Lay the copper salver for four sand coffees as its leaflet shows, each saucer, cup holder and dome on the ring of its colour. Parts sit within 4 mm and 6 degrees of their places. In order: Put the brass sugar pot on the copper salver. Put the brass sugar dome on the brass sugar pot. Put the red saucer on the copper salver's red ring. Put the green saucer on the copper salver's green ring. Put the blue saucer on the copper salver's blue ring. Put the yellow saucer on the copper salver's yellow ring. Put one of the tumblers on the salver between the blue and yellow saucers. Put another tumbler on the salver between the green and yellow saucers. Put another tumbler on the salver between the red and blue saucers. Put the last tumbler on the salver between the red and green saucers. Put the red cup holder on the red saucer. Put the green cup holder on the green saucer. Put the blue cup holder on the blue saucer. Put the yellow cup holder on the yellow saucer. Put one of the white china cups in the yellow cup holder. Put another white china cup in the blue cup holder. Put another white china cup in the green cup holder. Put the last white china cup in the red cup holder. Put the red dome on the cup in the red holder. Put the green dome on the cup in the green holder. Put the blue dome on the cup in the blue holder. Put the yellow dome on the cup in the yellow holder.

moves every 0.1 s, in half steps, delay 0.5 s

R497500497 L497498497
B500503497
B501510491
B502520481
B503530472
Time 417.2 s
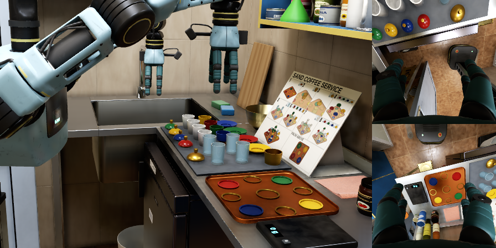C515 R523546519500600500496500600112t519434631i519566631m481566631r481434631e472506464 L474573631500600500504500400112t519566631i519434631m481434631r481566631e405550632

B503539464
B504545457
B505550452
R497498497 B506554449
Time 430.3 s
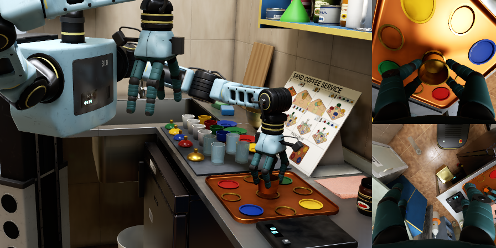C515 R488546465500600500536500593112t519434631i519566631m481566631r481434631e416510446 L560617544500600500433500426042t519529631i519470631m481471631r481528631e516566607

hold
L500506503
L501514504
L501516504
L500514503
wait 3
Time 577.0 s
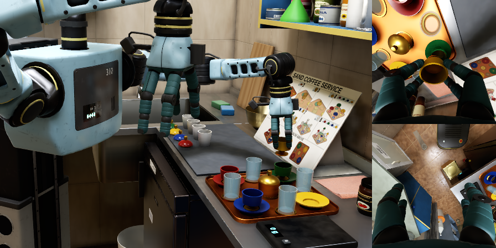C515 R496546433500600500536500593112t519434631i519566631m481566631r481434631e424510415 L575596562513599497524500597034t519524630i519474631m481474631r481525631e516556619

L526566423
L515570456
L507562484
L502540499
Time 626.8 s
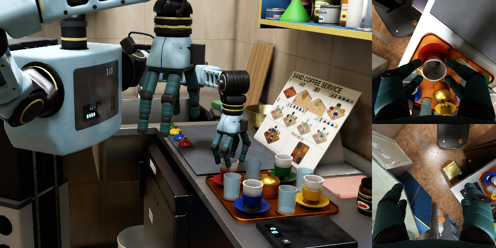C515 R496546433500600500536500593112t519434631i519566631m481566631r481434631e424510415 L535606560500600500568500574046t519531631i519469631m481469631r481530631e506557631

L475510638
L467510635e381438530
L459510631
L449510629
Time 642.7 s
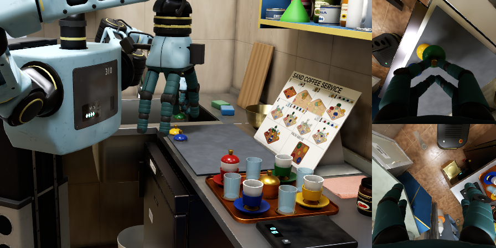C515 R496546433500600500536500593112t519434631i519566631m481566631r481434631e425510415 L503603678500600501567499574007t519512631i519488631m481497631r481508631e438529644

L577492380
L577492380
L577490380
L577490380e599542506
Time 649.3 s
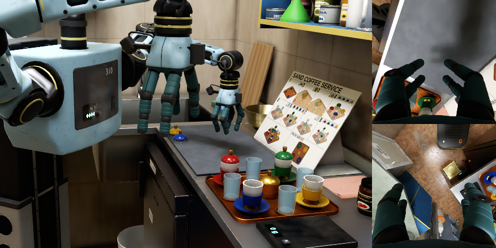C515 R496546433500600500536500593112t519434631i519566631m481566631r481434631e424510415 L533602622501600500568500574036t519526631i519474631m481474631r481526631e463530648

L412522603e432494479
L420528594e446500483
L437536571
L458538546
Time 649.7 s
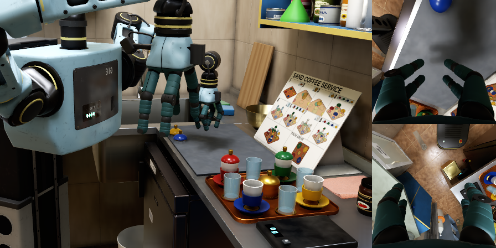C515 R496546433500600500536500593112t519434631i519566631m481566631r481434631e425510415 L517605640500600500568500574036t519526631i519474631m481474631r481526631e445525645

L480528522
hold
hold
hold
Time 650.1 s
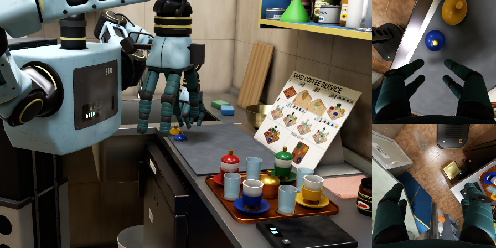C515 R496546433500600500536500593112t519434631i519566631m481566631r481434631e425510415 L503610656500600499568500574036t519526631i519474631m481474631r481526631e435525642

hold
hold
hold
L499498498
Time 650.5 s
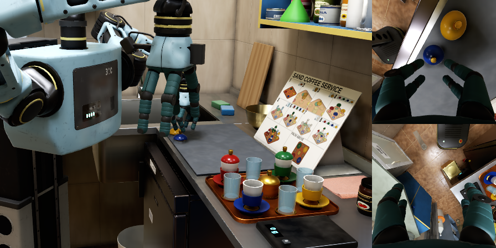C515 R496546433500600500536500593112t519434631i519566631m481566631r481434631e425510415 L501613659500600500568500574036t519526631i519474631m481474631r481526631e434525642

hold
hold
L499500498
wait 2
L499510498t500496500i500505500m500505500r500495500
L497518497
L497522497t500496500i500505500m500505500r500495500
L499518498t500496500i500505500m500505500r500495500
L499512498t500496500i500505500m500505500r500495500
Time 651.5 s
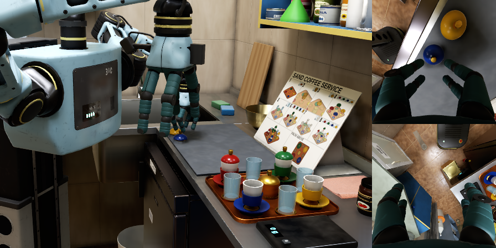C515 R496546433500600500536500593112t519434631i519566631m481566631r481434631e425510415 L501613659500600500568500574036t519526631i519474631m481474631r481526631e435525642

L497508500t500496500i500505500m500505500r500495500
L497504500t500496500i500505500m500505500r500495500
Lt500496500i500505500m500505500r500495500
Lt500496500i500505500m500505500r500495500
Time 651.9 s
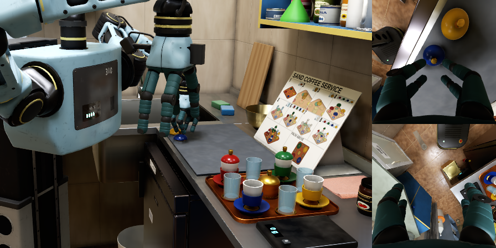C515 R496546433500600500536500593112t519434631i519566631m481566631r481434631e425510415 L501616659500600500568500574027t519522631i519479631m481479631r481521631e436526642

Lt500496500i500505500m500505500r500495500
Lt500496500i500505500m500505500r500495500
Lt499500500i500500499m500505500r500495500
Li500500499m500505500r500495500
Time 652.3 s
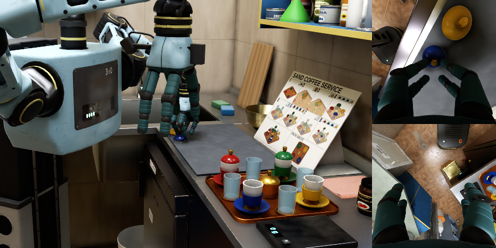C515 R496546433500600500536500593112t519434631i519566631m481566631r481434631e425510415 L501618659500600500568500574016t519517631i519484631m481484631r481516631e436526643

Lt500501500m500505500r500495500
Lt500496499i500507498m500504498r500496498
Lt500492497i500512496m500508495r500492495
Lt500490496i500515494m500511493r500489493
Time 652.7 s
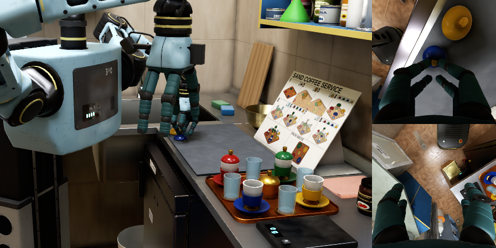C515 R496546433500600500536500593112t519434631i519566631m481566631r481434631e425510415 L501618659500600500568500574010t519514631i519488632m481490631r481510631e436526643

hold
Lm500510495r500490495
Lt500492497
hold
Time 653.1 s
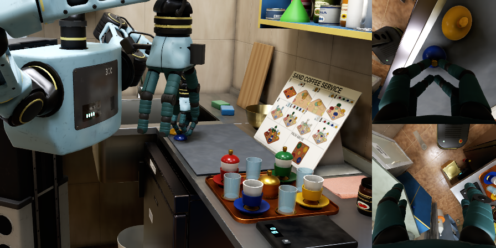C515 R496546433500600500536500593112t519434631i519566631m481566631r481434631e425510415 L501618659500600500568500574009t518513631i519488631m481493631r481507631e436526643

hold
L499482498
L500462497
L505434488
L514416473e484482487
L532414445e496484493
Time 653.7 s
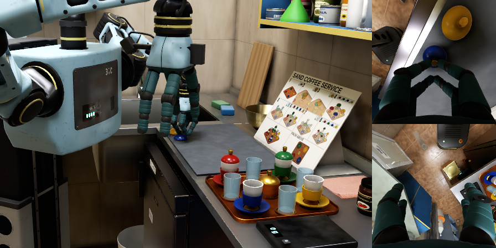C515 R496546433500600500536500593112t519434631i519566631m481566631r481434631e425510415 L501618659500600500568500574007t518513630i519489631m481494630r481506630e436526643

L547426419
L557444397
L564460386
L563472379
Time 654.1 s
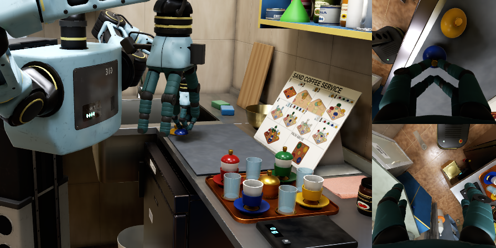C515 R496546433500600500536500593112t519434631i519566631m481566631r481434631e425510415 L503609657500600500567500574007t518513630i519489631m481494630r481506630e434523641

L562480378e575510523
L559484374e583518524
L556484374e592526522
L554484371
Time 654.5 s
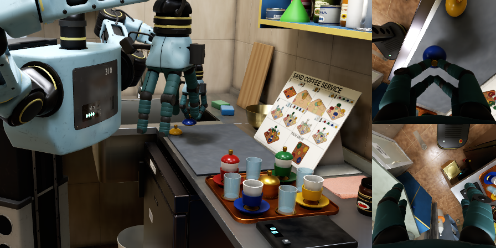C515 R496546433500600500536500593112t519434631i519566631m481566631r481434631e425510415 L512598642500600501567499574007t518513630i519489631m481494630r481506630e439521641

L551484371
L549484369
L547484369
L544484369
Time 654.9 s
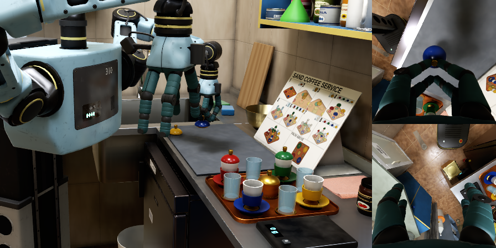C515 R496546433500600500536500593112t519434631i519566631m481566631r481434631e425510415 L523595621499600501568500574007t518513630i519489631m481494630r481506630e452523645

L541484369
L537486367e646640437
L534486367
L533484365e629590389
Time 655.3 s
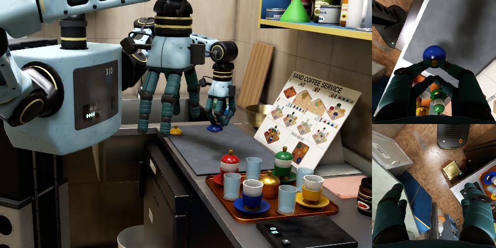C515 R496546433500600500536500593112t519434631i519566631m481566631r481434631e424510415 L532592599499600501568499574007t518513630i519489631m481494630r481506630e473532647

L529482363e610546389
L526484363e596506388
L523484363e583478391
L522488364e570466394
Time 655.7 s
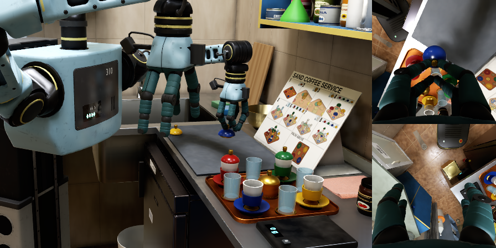C515 R496546433500600500536500593112t519434631i519566631m481566631r481434631e424510415 L539590577499600500567500574007t518513630i519489631m481494630r481506630e498554638

L519492364e559452396
L516502364e547450395
L514512368e538462390
L512532378
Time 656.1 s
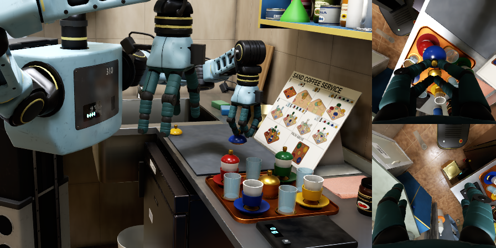C515 R496546433500600500536500593112t519434631i519566631m481566631r481434631e424510415 L544587554499600501567500574007t518513630i519489631m481494630r481506630e516559619

L509550396
L505558428
L501554460
L501538486
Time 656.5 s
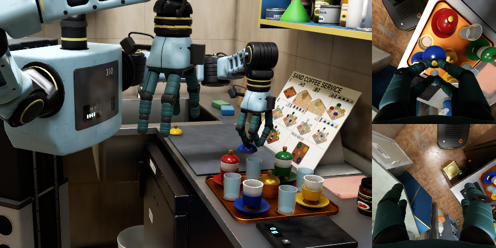C515 R496546433500600500536500593112t519434631i519566631m481566631r481434631e424510415 L548587530499600501568500574007t518513630i519489631m481494630r481506630e525551600

hold
hold
hold
hold
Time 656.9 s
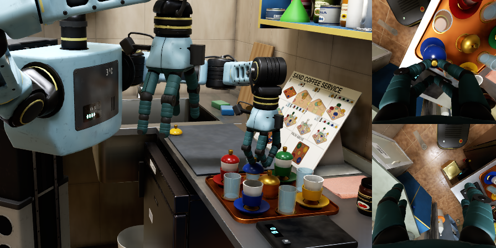C515 R496546432500600500536500593112t519434631i519566631m481566631r481434631e424510415 L549596515499600501567500574007t518513630i519489631m481494630r481506630e527553587

hold
hold
L498498504
L497498505
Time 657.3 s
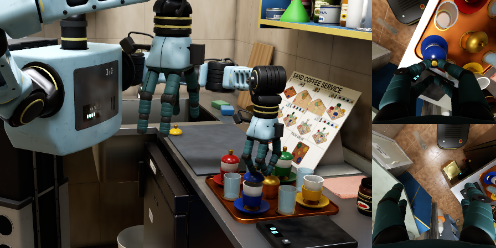C515 R496546433500600500536500593112t519434631i519566631m481566631r481434631e424510415 L550598515500600500568500574007t518513630i519489631m481494630r481506630e527554587

hold
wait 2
L500510500
L499518498
L499520498
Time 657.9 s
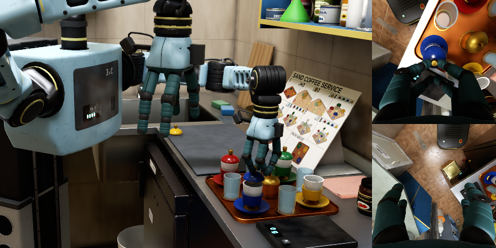C515 R496546433500600500536500593112t519434631i519566631m481566631r481434631e424510415 L550598515500600500568500574007t518513630i519489631m481494630r481506630e527554588

L497516500
hold
L497504503
hold
hold
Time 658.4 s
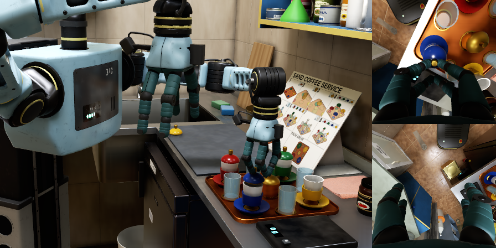C515 R496546433500600500536500593112t519434631i519566631m481566631r481434631e424510415 L550600515500600500568500574007t518513630i519489631m481494630r481506630e527555587

hold
L498500501500502500500t500496499i500507497m500505498r500495498
Lt501500500i500499500m500501500r500501500
Lt500502500i500498500m500498500r500502500
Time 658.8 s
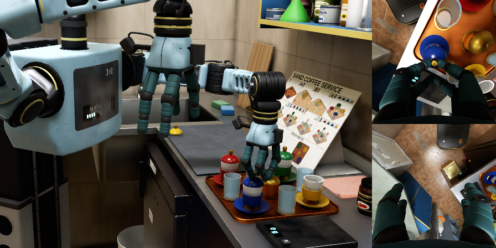C515 R496546433500600500536500593112t519434631i519566631m481566631r481434631e424510415 L549602515500600500568500574007t518513630i519489631m481494630r481506630e527555587

Lt500504500i500496500m500496500r500504500
Lt500511500i500490500m500486500r500513500
Lt500514500i500486500m500483501r500517501
Lt500508500i500489500m500485501
L497496503i500494500r500509500
L498484507r500504500
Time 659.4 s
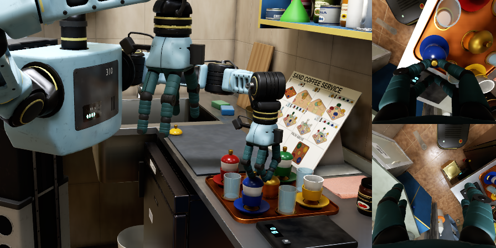C515 R496546433500600500536500593112t519434631i519566631m481566631r481434631e424510415 L550602515500600500568500573011t519514631i519487631m481493630r481508630e527555587

L498468513500498500500
L495450538
L491442567499498498500m500499500
L486450601
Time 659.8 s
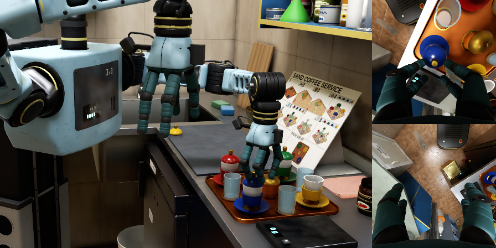C515 R496546433500600500536500593112t519434631i519566631m481566631r481434631e424510415 L549602515500600500568500573036t519527631i519475631m481477631r481523631e527556587

L481468623
L477486634
L477500637500500500500
L474508637
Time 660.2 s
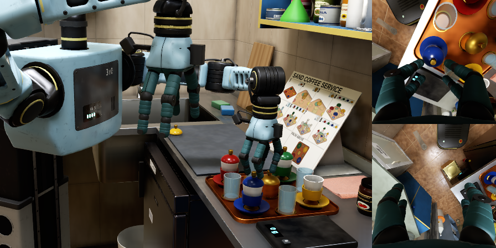C515 R496546432500600500536500593112t519434631i519566631m481566631r481434631e424510414 L549596518500600500568500574036t519526631i519474631m481474631r481526631e527553592

L473510635
L470512635
L468512636
L466512636500500500500
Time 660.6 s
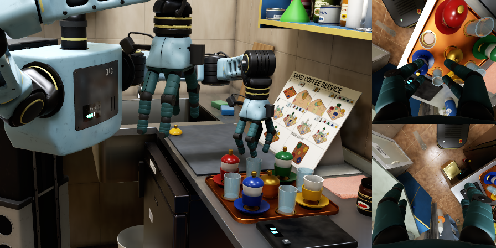C515 R496546433500600500536500593112t519434631i519566631m481566631r481434631e424510415 L546591538501600499567500574036t519526631i519474631m481474631r481526631e520552612

L464510635
L462510634
L460512633
L457512633500502500500e367470544
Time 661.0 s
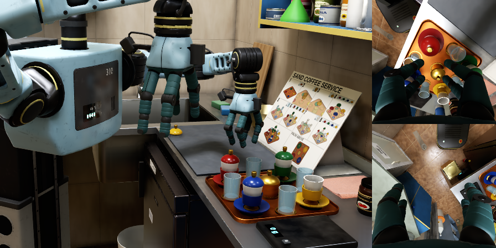C515 R496546433500600500536500593112t519434631i519566631m481566631r481434631e424510415 L542593561502600498567500574036t519526631i519474631m481474631r481526631e506551632

L457512633
L455510630
L452512629
L451510628502498499500
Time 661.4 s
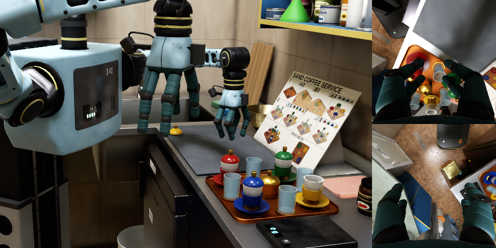C515 R496546433500600500536500593112t519434631i519566631m481566631r481434631e424510415 L536595584502600498567500574036t519526631i519474631m481474631r481526631e483545646

L451510628
L448510628e399494486
L447512626500500500500
L444512626
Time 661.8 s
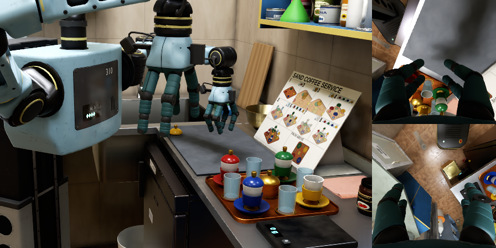C515 R496546433500600500536500593112t519434631i519566631m481566631r481434631e424510415 L529597606503600497568501573036t519526631i519474631m481474631r481526631e460540650

L443512624500500500500
L441512626502500499500
L440512624502500499500e450508482
L438514622502500499500
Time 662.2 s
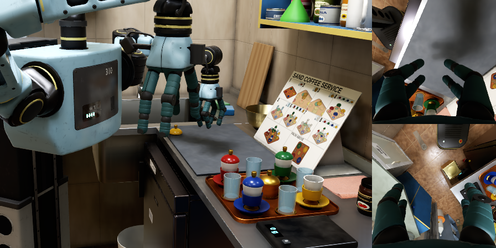C515 R496546433500600500536500593112t519434631i519566631m481566631r481434631e425510415 L520599628504600497567500574036t519526631i519474631m481474631r481526631e442538648

L439520620
L441530613502500499500
L446542600
L460548570e500524503
